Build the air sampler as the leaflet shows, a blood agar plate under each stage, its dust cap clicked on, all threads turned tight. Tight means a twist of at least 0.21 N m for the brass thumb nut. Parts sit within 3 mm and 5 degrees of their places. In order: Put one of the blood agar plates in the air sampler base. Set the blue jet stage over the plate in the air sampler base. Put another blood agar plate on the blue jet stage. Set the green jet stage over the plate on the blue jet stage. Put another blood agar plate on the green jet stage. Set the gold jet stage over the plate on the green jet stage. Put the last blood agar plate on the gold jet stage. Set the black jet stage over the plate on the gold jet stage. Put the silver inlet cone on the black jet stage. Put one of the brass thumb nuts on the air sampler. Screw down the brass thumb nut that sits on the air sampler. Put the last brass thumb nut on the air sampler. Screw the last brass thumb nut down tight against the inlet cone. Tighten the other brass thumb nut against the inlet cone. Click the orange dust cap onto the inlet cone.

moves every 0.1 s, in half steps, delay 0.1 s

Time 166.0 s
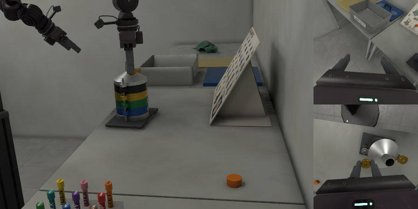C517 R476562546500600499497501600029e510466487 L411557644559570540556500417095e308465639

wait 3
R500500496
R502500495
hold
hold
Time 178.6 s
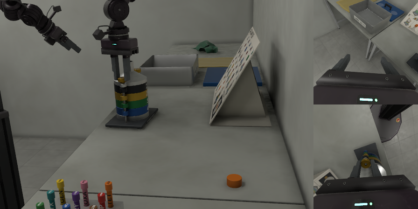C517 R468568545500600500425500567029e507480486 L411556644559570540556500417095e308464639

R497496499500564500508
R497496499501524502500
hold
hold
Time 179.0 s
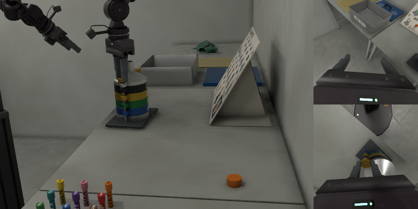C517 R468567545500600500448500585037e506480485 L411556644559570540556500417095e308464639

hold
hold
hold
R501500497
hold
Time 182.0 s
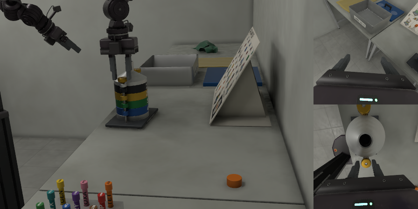C517 R468568545500600500599500488037e510472490 L411557644559570540556500417095e308465639

R499498498500392500500
R501498497500390500500
R499500498500390500500
R499500498502392499480
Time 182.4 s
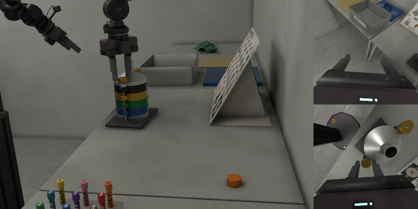C517 R468568545500600500569500572037e510470492 L411557644559570540556500417095e308465639

R499500498500392500500e505488509
R501498497500398500500
R499498498500436500500
hold
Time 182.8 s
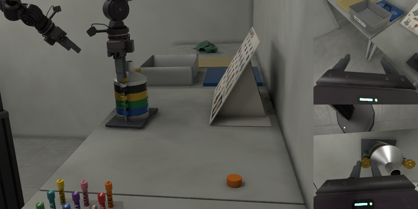C517 R468568545500600500501500600029e511468493 L411557644559570540556500417095e308465639

hold
R499498498500500500500
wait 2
R499498498500546500500
R499498498500592500500
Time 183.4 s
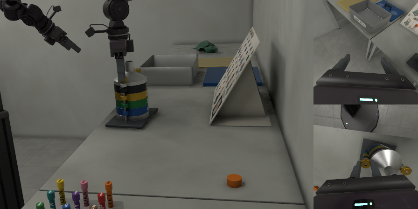C517 R468568545500600500502500600028e511468493 L411557644559570540556500417095e308465639

R499498498500608500500e500506496
R499498498500608500500
R499498498500608500500
R499498498501608502500
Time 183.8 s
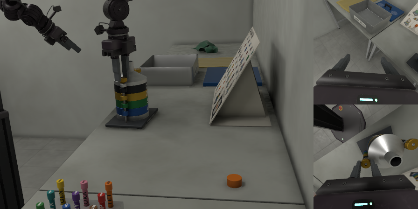C517 R468568546500600500566500575028e511470492 L411557644559570540556500417095e308464639

R498498497501610502500
R498498497500608500500e499504498
R498498497500608500500
R498498497500610500500
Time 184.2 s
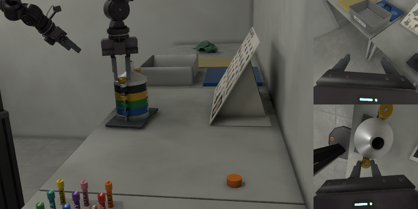C517 R468568546500600501600500493028e510472490 L411556644559570540556500417095e308464639

R496498497500608500500
R496498497500608500500
R496498497500608500500e501506497
R496498497501610502500
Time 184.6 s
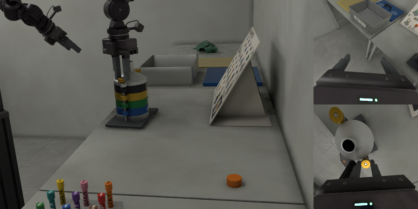C517 R469568546501600500562500422028e509474489 L411557644559570540556500417095e308464639

R496498497501608502500
R495498498501608502500
R495498498501610502500e499504498
R495498498501610502500
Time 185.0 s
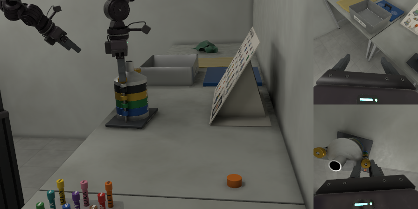C517 R469568545501600500485500401028e508476488 L411557644559570540556500417095e308464639

R496496500501608502500
R496496500501608502500
R496496500503610501500
R496496500502610499500e499504498
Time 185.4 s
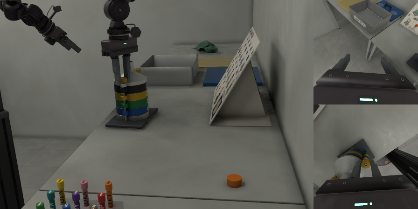C517 R469568545500600500417500444028e507478486 L411556644559570540556500417095e308464639

R496496500500608500500
R497496502501608502500
R497496502503608501500
R498496501502608499500e501502497
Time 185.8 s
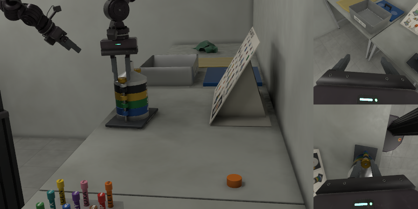C517 R468568545500600500402500522028e507479486 L411557644559570540556500417095e308464639

R498496501500610500500
R498496501500602500510
R498496501502564499508
R500496500502524499500
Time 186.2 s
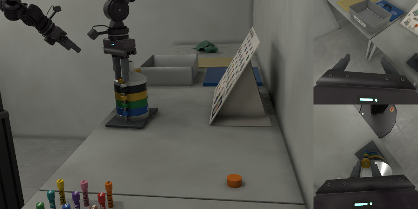C517 R468568545500600500444500583028e506480485 L411557644559570540556500417095e308464639

hold
hold
hold
hold
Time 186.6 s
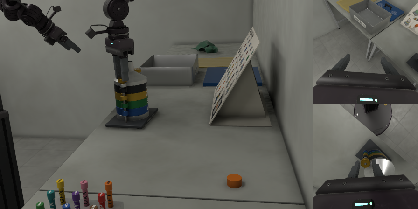C517 R468567546500600500448500586036e506480485 L411557644559570540556500417095e308465639

hold
R499500498500454500500
R499500498500408500500
R499498498500392500500e506488506
R498498497500392500500
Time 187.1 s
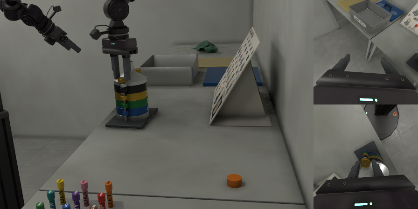C517 R468568546500600500412500547036e507479486 L411557644559570540556500417095e308465639

R499500498500390500500
R499500498500392500500
R499498498500392500500
R498498497499390498500e506490510
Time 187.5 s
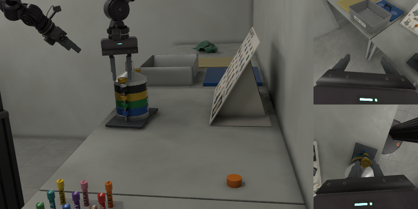C517 R468567546500600500406500467036e507478486 L411557644559570540556500417095e308465639

R498500497499390498500
R500500500500392500500
R499500498500392500500
R501498497502392499500e504488503
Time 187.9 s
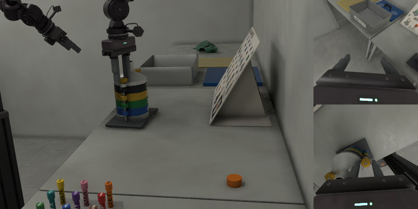C517 R468568546500600500460500408036e508476488 L411557644559570540556500417095e308465639

R499498498502392499500
R499500498500390500500
R499500498500390500500
R499498498500392500500
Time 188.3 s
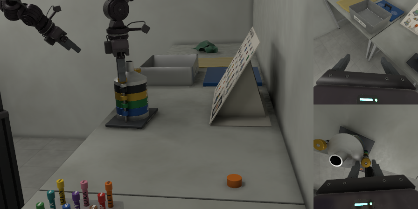C517 R468568546500600500540500409036e509475488 L411557644559570540556500417095e308465639

R498498497500392500500e505486509
R499500498500392500500
R499500498500390500500
R499500498500390500500
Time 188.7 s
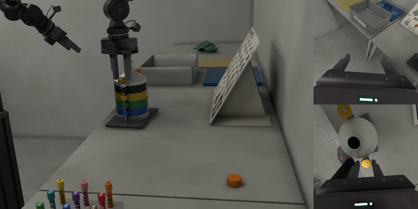C517 R468568546500600500595500467036e510472490 L411557644559570540556500417095e308465639

R499498498502392499500
R499498498502392499500e504486507
R500500496500392500500
R499498498500392500500
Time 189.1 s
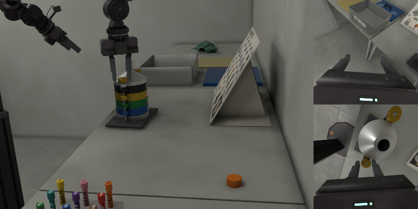C517 R468568546500600501593500538036e510471491 L411557644559570540556500417095e308465639

R499498498500390500500
R499500498500390500481
R499500498500392500500
R499498498500400500500e504486511
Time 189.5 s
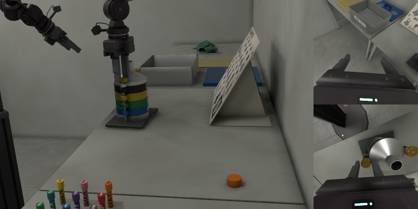C517 R468568546500600500526500597036e511469492 L411557644559570540556500417095e308465639

R499498498500436500500
R499500498
hold
R499500498502500499500
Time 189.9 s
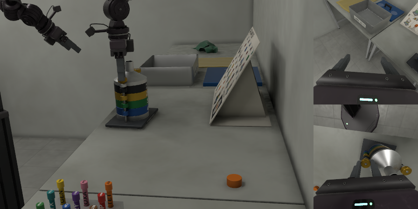C517 R468567545500600500498500600028e511467493 L411557644559570540556500417095e308465639

hold
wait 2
R499500498500546500500
R500500500500592500500
R499500498500608500500
